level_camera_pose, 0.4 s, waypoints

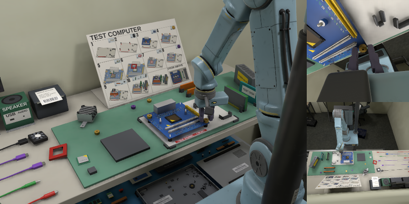R 158 572 870, 0 100 0, 98 0 21, 22. Base. Camera 625, -1 50 86, 100 2 0
R540643467500600500598500521022 B500500500

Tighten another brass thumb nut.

R541643466500600500546500589022
